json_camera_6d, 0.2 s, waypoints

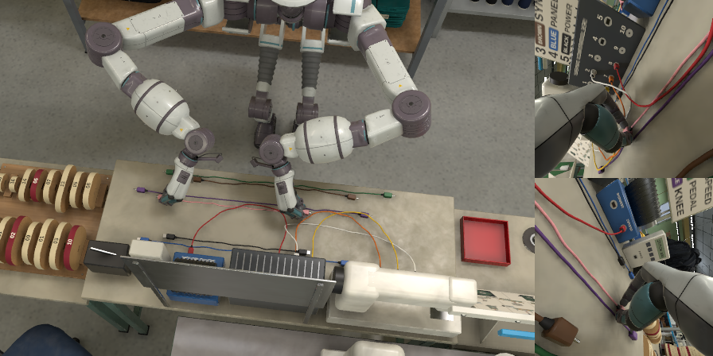R -349 63 1879, -59 34 74, -16 84 -51, 1, tips 23 41 153, 24 73 155, 8 54 88. L 117 111 1862, 56 45 70, 5 -86 51, 2, tips 23 -40 154, 24 -72 155, 9 -54 88. Base. Camera 1757, 1 -42 -91
{"right": {"position": [-0.349, 0.063, 1.879], "rotation": [0.794, 0.416, 0.443, -0.156, 0.844, -0.513], "gripper": 0.001, "thumb": [0.023, 0.041, 0.153], "index": [0.024, 0.073, 0.155], "middle": [0.008, 0.054, 0.088]}, "left": {"position": [0.117, 0.111, 1.862], "rotation": [-0.830, 0.247, 0.500, 0.051, -0.859, 0.510], "gripper": 0.002, "thumb": [0.023, -0.040, 0.154], "index": [0.024, -0.072, 0.155], "middle": [0.009, -0.054, 0.088]}, "base": [0.000, 0.000, 0.000]}

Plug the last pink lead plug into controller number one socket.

{"right": {"position": [-0.349, 0.060, 1.875], "rotation": [0.792, 0.410, 0.452, -0.144, 0.845, -0.515], "gripper": 0.001, "thumb": [0.023, 0.052, 0.150], "index": [0.025, 0.063, 0.153], "middle": [0.009, 0.054, 0.084]}, "left": {"position": [0.117, 0.109, 1.858], "rotation": [-0.826, 0.245, 0.507, 0.060, -0.857, 0.511], "gripper": 0.000, "thumb": [0.023, -0.052, 0.151], "index": [0.026, -0.061, 0.152], "middle": [0.009, -0.054, 0.084]}, "base": [0.000, 0.000, 0.000]}
